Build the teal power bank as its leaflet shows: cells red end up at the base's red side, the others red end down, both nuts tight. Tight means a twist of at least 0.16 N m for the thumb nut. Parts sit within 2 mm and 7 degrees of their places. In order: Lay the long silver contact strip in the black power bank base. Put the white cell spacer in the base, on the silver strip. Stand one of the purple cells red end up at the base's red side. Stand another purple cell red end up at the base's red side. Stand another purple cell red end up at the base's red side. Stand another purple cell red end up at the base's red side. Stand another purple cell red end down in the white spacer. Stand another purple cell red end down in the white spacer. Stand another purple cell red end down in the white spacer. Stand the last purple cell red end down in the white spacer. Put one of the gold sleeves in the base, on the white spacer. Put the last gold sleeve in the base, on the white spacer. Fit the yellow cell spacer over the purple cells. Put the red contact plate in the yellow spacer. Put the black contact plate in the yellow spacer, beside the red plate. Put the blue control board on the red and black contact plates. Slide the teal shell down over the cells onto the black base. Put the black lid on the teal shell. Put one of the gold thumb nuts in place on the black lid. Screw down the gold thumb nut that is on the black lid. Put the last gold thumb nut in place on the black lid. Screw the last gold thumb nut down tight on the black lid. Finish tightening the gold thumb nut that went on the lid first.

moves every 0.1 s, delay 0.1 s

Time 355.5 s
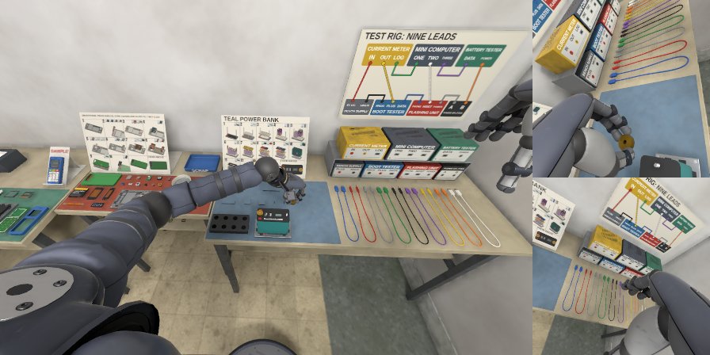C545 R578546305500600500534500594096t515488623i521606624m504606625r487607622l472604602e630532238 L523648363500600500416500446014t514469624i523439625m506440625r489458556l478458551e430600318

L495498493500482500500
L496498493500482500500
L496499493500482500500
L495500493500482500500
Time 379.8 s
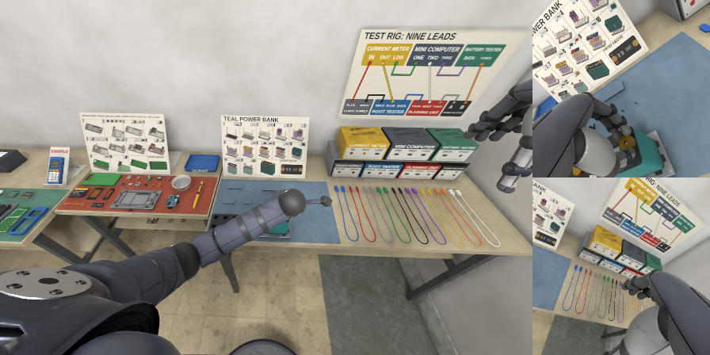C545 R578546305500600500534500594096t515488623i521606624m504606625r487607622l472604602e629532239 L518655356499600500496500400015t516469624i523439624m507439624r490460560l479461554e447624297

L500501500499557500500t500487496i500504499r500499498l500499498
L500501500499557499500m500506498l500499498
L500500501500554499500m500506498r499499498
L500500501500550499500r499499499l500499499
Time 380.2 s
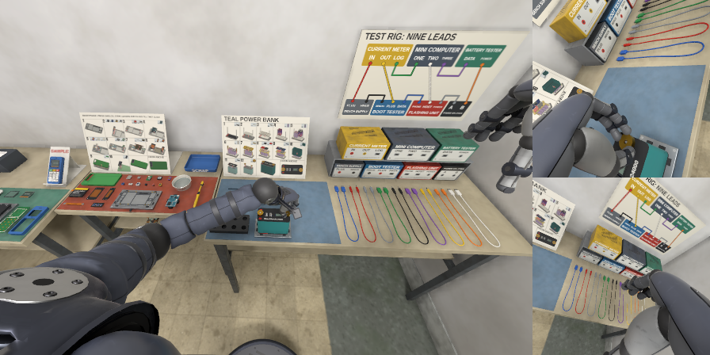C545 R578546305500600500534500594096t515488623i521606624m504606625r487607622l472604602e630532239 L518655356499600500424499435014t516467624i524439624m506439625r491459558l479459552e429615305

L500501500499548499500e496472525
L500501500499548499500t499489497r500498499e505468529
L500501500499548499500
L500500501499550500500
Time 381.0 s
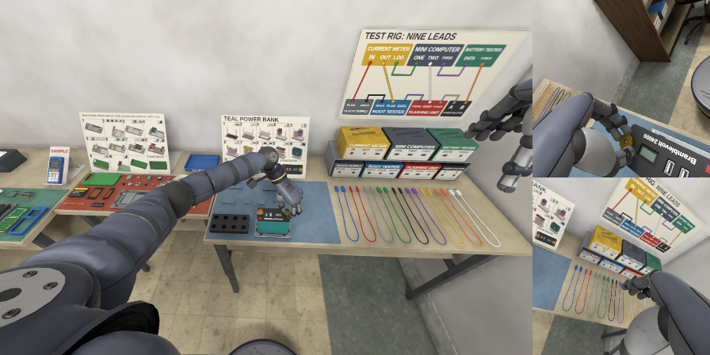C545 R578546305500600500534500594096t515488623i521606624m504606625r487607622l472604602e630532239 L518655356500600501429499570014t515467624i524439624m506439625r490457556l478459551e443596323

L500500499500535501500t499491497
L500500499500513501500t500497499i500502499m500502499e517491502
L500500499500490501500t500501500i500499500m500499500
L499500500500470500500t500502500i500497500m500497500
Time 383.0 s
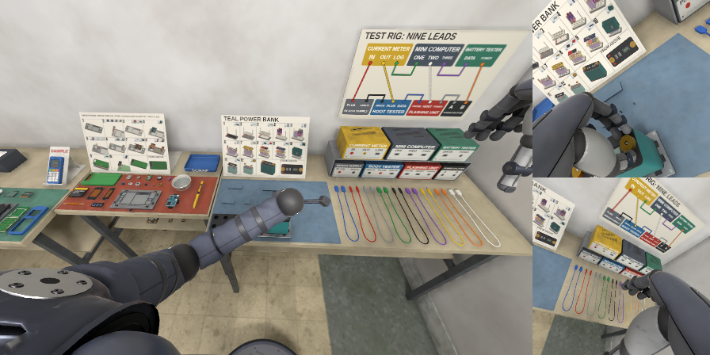C545 R578546305500600500534500594096t515488623i521606624m504606625r487607622l472604602e630532239 L518655356501600500521499402019t515472625i523438626m506437626r490460566l478461560e452625296

L500499500501485502500t501494498i500502499m500501499r500500499l500500499
L499500500t501489497i500504498m500504498r500500497l501500497
Lt501490498
L499500500500500500500t500493498i499503499m500502499r500500497
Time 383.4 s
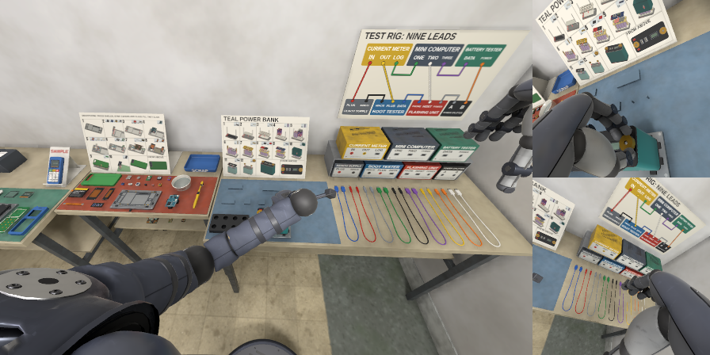C545 R578546305500600500534500594096t515488623i521606624m504606625r487607622l472604602e630532239 L518655356500600500534500406016t515469624i524439625m506438625r490460564l479461558e456624295

Lt500492498i499503499m500502499r500500497l501500498
L500500500500508500500t500490497i499504499m500503498l500500498
L499500501500530500500m500504498r500500497l500500498
L499500501500548500500t501489497i499505499r500500497l500500498
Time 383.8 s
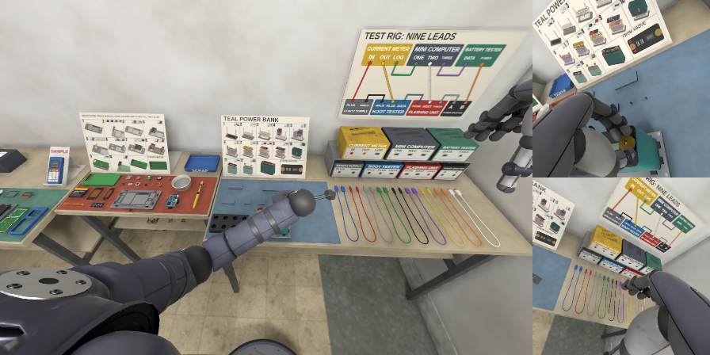C545 R578546305500600500534500594096t515488623i521606624m504606625r487607622l472604602e629532239 L518655356500600500524500403015t515468624i523439625m506438624r490460561l479461555e455624295

L498500500500556500500t501488497i499506499m500505499l500499498e446487515
L499501500499557500500r500499497l500499498
L499501501499557500500i499507498l500499498
L499501501500555499500t499488496m500505498
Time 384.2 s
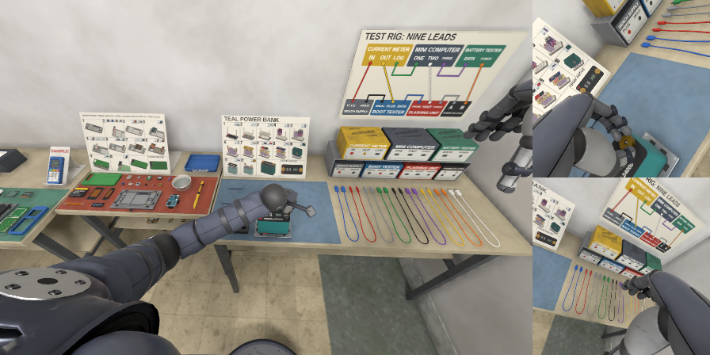C545 R578546305500600500534500594096t515488623i521606624m504606625r487607622l472604602e630532239 L519655356499600500438499421014t517468624i523440625m506439624r490459557l479460552e432617303

L499501500500552499500r499499499l500499499
L499501500499549499500
L500501500499548499500e501468529
L500501501499549500500t498493498i500504499m500503499r500499500e510467530
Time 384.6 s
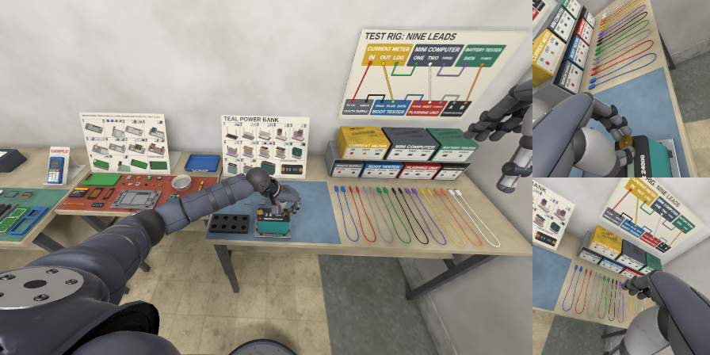C545 R578546305500600500534500594096t515488623i521606624m504606625r487607622l472604602e630532239 L518655356499600500403500474013t516468624i523440625m506439624r490458556l478459551e426608311

L499501502500550500500t498495499i500502499m500502500r500499501l501500501
L499501501499552500500r500500502l501501502
L500501500499555500500
L500501501499557500500
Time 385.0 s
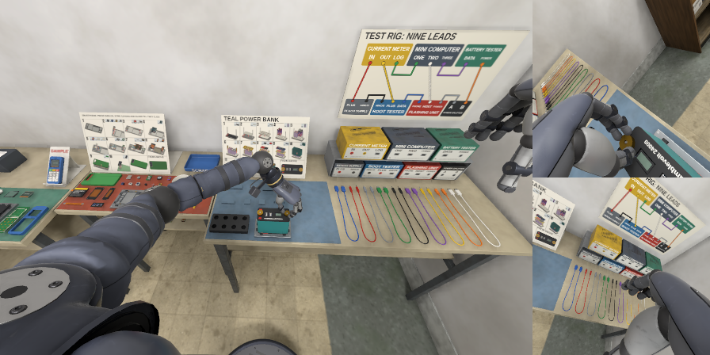C545 R578546305500600500534500594096t515488623i521606624m504606625r487607622l472604602e630532239 L518655356499600501411499546015t515468624i524439625m506438625r490458558l479459553e435598321

L500501501499552500500t499493498i499504499m500504498r500500501l500500501
L501500500499541500500t499492498i499505499
L501500500500522501500t499496499i500502499m500502499
L500500500500499501500t499500500i500499500m500500501r500500499l500500499
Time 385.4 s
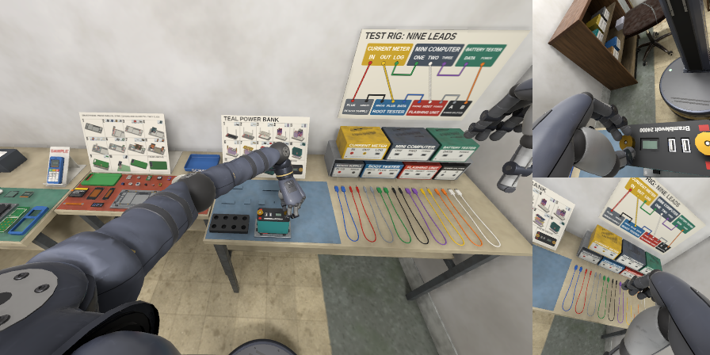C545 R578546305500600500534500594096t515488623i521606624m504606625r487607622l472604602e629532239 L518655356500600500459500591014t516468624i524440625m506439625r490458559l478459554e457592325

L500500500500478500500t500502500i500498500m500498501e473507499
L500500500500461500500t500503500i500497500m500497500
L499500500500453500500t500504500i500496500m500496500
L499499500500450500500
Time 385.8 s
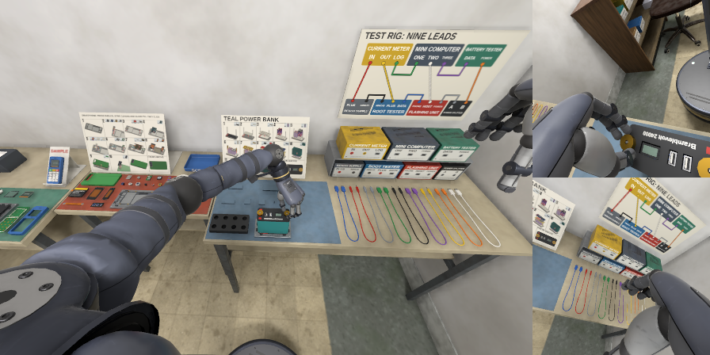C545 R578546305500600500534500594096t515488623i521606624m504606625r487607622l472604602e630532238 L518655356499600500428499569020t516471624i524437625m506436625r490458558l478459553e449594324

L500499499500450499500i500498500
L500499499500451499500i500498500m500499500r500500502l501501502
L501500498500451499500r500500504l501501504e470515480
L502500499500451499500r500501503l500501503e486531470
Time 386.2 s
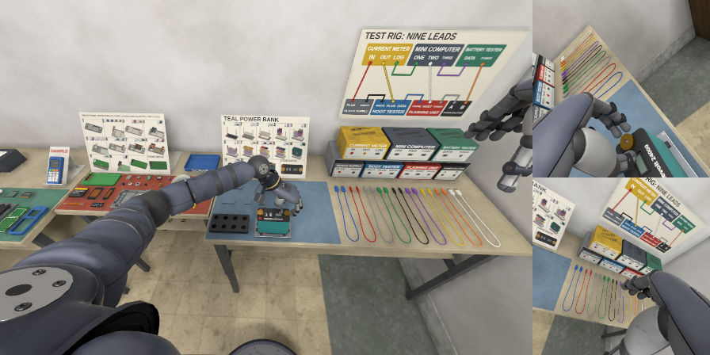C545 R578546305500600500534500594096t515488623i521606624m504606625r487607622l472604602e630532239 L518655356499600500400499504025t515473624i524434625m506433625r490458559l479460554e430600319

L501500499501450500500r500500502e498538467
L499500500501449500500r500500502l500500502
L500500501501449500500r500500502
L500501501500449500500r500500502
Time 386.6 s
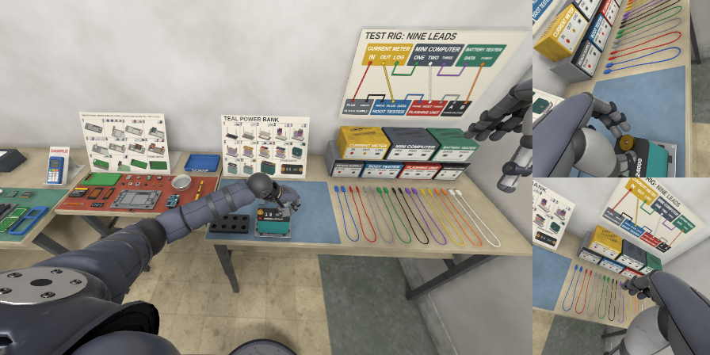C545 R578546305500600500534500594096t515488623i521606624m504606625r487607622l472604602e630532239 L518655356500600500423500436026t515473624i524433625m506433625r490459563l478461557e427612307

L500501500500448501500r500500502l500500502
L500502500500448501500
L501502500500449501500t500495500i500504500m500505500r500501502
L501501500500449502500l501500501
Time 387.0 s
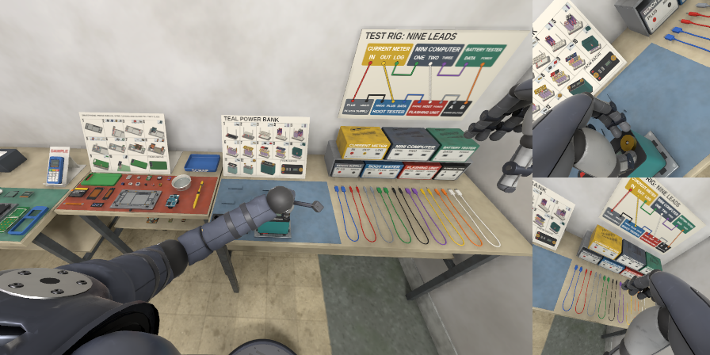C545 R578546305500600500534500594096t515488623i521606624m504606625r487607622l472604602e630532239 L518655356502600500496500400024t515473624i524434625m506434625r490459565l478461559e445624296

L500501498500459502500t500495500i500504500m500505500
L500501499500478501500t500499499i499500500m500501499
L500501500t501495499i499501500m500502499r500500499l500500499
Lt502490497i499503499m500504498r500500497l500500497
